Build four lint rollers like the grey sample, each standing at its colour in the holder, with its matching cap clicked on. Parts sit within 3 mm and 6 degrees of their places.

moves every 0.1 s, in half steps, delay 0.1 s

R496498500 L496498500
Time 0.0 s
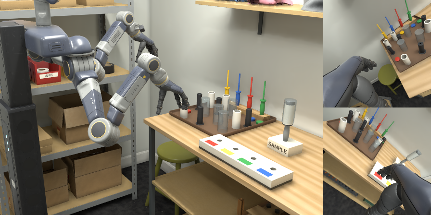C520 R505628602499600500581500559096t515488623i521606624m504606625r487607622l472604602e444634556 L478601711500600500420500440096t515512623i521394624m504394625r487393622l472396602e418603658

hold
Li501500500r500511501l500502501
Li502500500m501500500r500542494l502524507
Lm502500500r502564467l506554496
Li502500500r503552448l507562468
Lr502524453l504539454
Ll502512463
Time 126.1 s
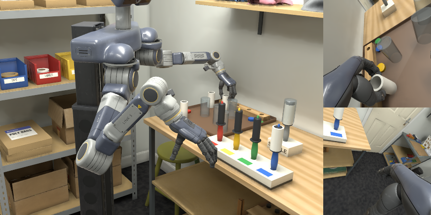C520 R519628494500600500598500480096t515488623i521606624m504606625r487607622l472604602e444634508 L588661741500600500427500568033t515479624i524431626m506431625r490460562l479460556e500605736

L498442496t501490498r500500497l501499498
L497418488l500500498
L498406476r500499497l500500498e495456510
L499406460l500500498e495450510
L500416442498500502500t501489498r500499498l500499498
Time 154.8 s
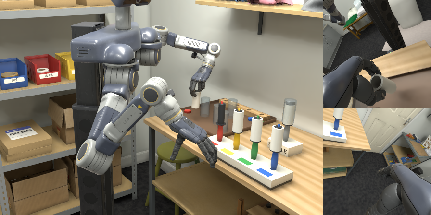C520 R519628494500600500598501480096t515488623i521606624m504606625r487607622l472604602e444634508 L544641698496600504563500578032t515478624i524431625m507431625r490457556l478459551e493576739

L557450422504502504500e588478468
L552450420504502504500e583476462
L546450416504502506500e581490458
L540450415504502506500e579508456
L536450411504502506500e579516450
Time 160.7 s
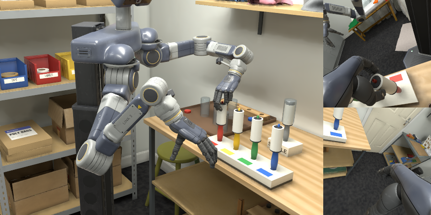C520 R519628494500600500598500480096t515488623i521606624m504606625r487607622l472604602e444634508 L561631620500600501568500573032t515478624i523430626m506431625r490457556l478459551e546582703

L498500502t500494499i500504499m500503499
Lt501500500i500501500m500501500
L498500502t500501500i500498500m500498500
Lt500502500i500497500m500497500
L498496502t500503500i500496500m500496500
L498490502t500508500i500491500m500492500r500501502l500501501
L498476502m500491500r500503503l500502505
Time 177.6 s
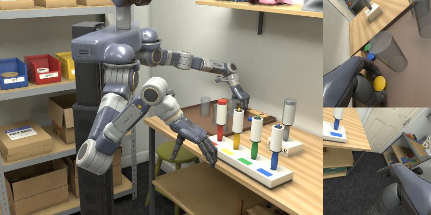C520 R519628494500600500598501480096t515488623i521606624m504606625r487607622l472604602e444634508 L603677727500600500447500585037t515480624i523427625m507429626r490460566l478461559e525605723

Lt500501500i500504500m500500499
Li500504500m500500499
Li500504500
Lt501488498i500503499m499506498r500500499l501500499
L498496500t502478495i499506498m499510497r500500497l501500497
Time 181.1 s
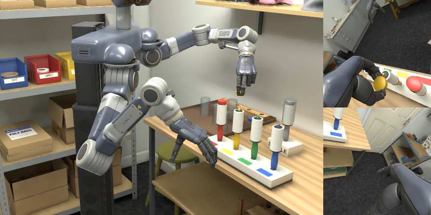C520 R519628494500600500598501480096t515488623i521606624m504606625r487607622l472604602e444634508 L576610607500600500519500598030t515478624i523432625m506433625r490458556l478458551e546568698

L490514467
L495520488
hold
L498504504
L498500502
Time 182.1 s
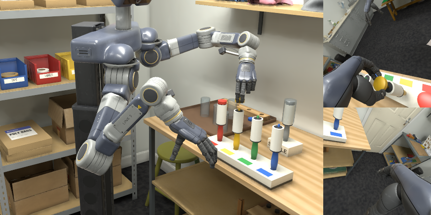C520 R519628494500600501598500480096t515488623i521606624m504606625r487607622l472604602e444634508 L574616598500600500522500597030t515477624i523433625m506433625r490458556l478458551e550570692

L500530504e502512500
L498524502
L496518502
L496518502
L498520502
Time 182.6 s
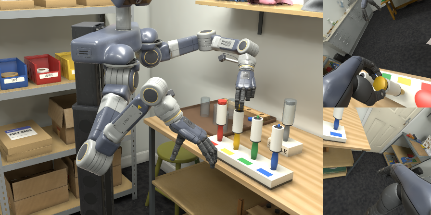C520 R519628494500600501598500480096t515488623i521606624m504606625r487607622l472604602e444634508 L574623598500600500522500597029t514477624i524433625m506433625r490457556l478458551e550573692

L500520502
L498522504
Lt505462485
hold
L500510504
L500506504
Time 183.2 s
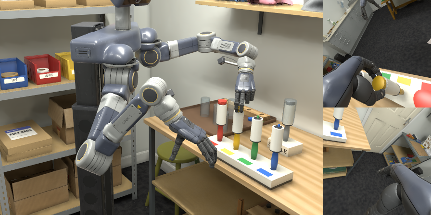C520 R519628494500600500598500480096t515488623i521606624m504606625r487607622l472604602e444634508 L574625598500600499522500598027t514476624i524434625m506434625r490457556l478458551e550576692

hold
L498506502
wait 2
L498504502t504471490i498513496m500515494
Lt501490498i499505499m500505498
L498502502t500501500i500499500m500499500
Lt500502500i500498500m500498500
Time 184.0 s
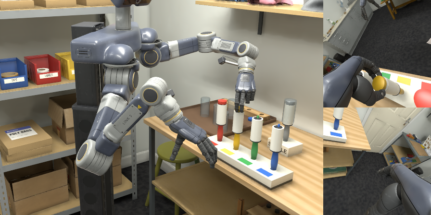C520 R519628494500600500598500480096t515488623i521606624m504606625r487607622l472604602e444634508 L575625598500600500522500597029t515478624i524434625m506433625r490457556l478458551e550575692

L498500502t500502500i500497500m500497500
L498494504t500503500i500496500m500496500
L498478504t500508500i500490500m500489500r500501502l500500503e498486500
L498460506t500506500m500491500r500502506l500501503e496476500
L505448520500496500500r500500505l501502506e492472507
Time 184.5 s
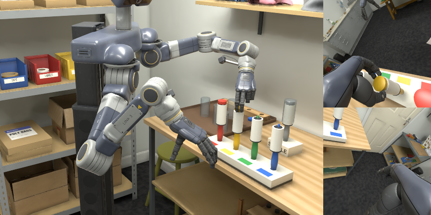C520 R519628494500600500598501480096t515488623i521606624m504606625r487607622l472604602e444634508 L575622598500600500522500597044t514484624i524426625m506425625r490458557l478459552e550573692

L515446535500490500500t501500500r500501503l500501504e487476519
L526468552500480500500i500499500r500500502l500500503e480482535
L531498566500468500500r500500502l500500502e474492550
L533520574500464500500r500500502e470500556
L535530574500464500500r500500502
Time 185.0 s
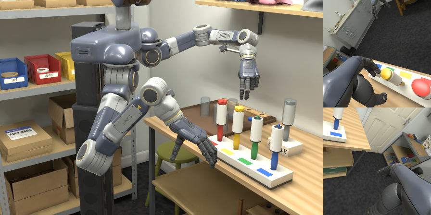C520 R519628494500600501598500480096t515488623i521606624m504606625r487607622l472604602e444634508 L580614609500600500507500600049t515486624i524422625m506421625r490459563l478460557e545569700

L535534572500462500500r500500502l501500501e472522550
L533534568500462500500r500500502e473530546
L531532564500464500500l500501501e473518540
L529534562500464500500r500501501l500501501e472506534
L528534560500462498500e472500530
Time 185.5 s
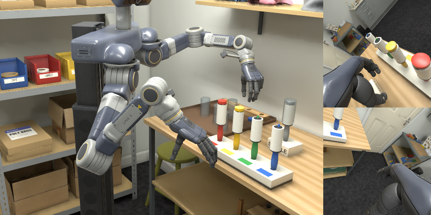C520 R519628494500600500598501480096t515488623i521606624m504606625r487607622l472604602e444634508 L591624629499600500468500595049t515485624i524422625m506421625r490459566l478461559e535573716

L528534558500462498500e476496524
L528534558500464500500e477492520
L526534558500464500500e483498515
L528534558502464500500e485498513
L528534558500464500500e487490509
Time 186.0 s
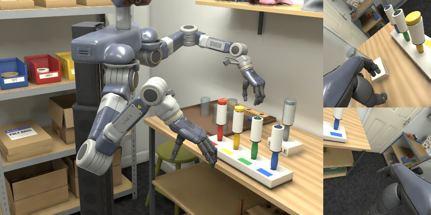C520 R519628494500600500598500480096t515488623i521606624m504606625r487607622l472604602e444634508 L598633644500600500440500580049t515485624i524422625m506421625r490460566l478461560e530572721

L528532558500462498500e489498509
L526532558502462498500e489516513
L526534558500464500500e495516508
L528536560500464500500
L531536562502462498500
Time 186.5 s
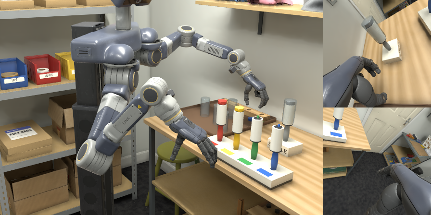C520 R519628494500600500598500480096t515488623i521606624m504606625r487607622l472604602e444634508 L606643660499600499416500554049t515485624i524422625m506421625r490460566l478461560e527574724

L531538562502462498500
L531538564500464500500e510506493
L533540566500464500500e510508493
L535540570500464500500e513514491
L535544572500464500500
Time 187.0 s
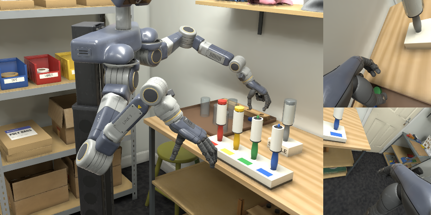C520 R519628494500600500598500480096t515488623i521606624m504606625r487607622l472604602e444634508 L616654678500600500402500521049t515485624i524422625m506421625r490460566l478461560e528575723

L528546560502470498500
L521546545502480498500
L510538525502490500500
L503528510
hold
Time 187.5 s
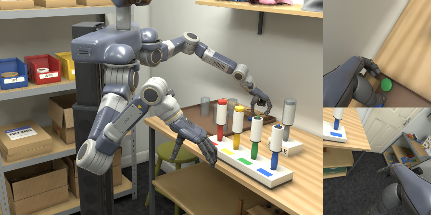C520 R519628494500600500598500480096t515488623i521606624m504606625r487607622l472604602e444634508 L623666692499600500400499497049t515485624i524422625m506421625r490460566l478461560e531583721

L498502500
hold
hold
L498502500t500491500i500508500m500508500
L498504500t500488500i500512500m500511500
L498506500t500488500i500512500m500511500
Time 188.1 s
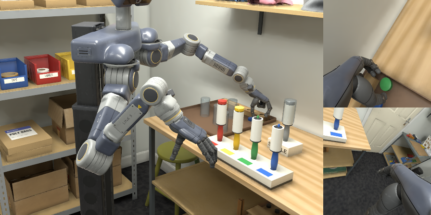C520 R519628494500600500598500480096t515488623i521606624m504606625r487607622l472604602e444634508 L623668692500600500400500497046t515484624i524423625m506422625r490460566l478461560e532584721

L498506500t500490500i500512500m500511500
L498506500t500491500i500505500m500510500
L498504500t500497500i500505500m500504500
L498506500t500497500i500503500m500503500e504500496
L498506500t500498499i499502500e504498496
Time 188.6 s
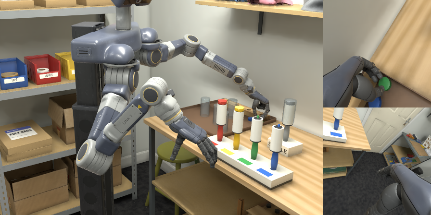C520 R519628494500600500598501480096t515488623i521606624m504606625r487607622l472604602e444634508 L623670692500600500400500497015t515468624i524438625m506439625r490460566l478461560e532585721

L498506500t501487496i499506498m500507498r500500498l501499498
L498508500t500497499i499502499m500501499r500500499l501500500
L498510500t501489497i499506498m500505498r500500498l500500498
L498510500t499504502i500498501m500499501r500500501l500500501
L498510500t500495498i500502499m500504499r500500499l500500499
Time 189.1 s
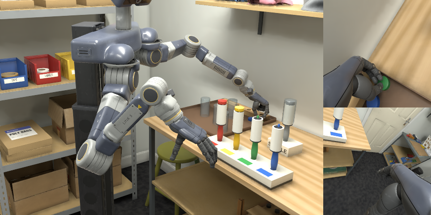C520 R519628494500600500598500480096t515488623i521606624m504606625r487607622l472604602e444634508 L623673692500600500400500497000t516459622i523444624m506443623r490460565l479461559e533586720

L496508500t499507503i501496502m500497502r500500502l500500501
L494504500r500500501
L488502501i501496502
L480504501t500504501i501496502m500498501
L474506500498500500500t500501500i500497501m500499500
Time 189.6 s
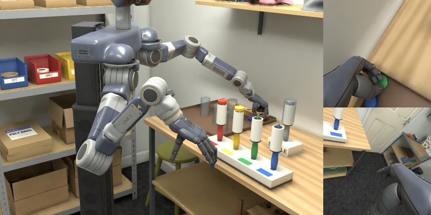C520 R519628494500600500598500480096t515488623i521606624m504606625r487607622l472604602e444634508 L622674692500600500400500497008t515465625i524442625m506441625r490460566l478461559e532587721

L468506500i500499500
L464508503e487490511
L466508502i500502499
L468506502i500503499
L474506502i500504499
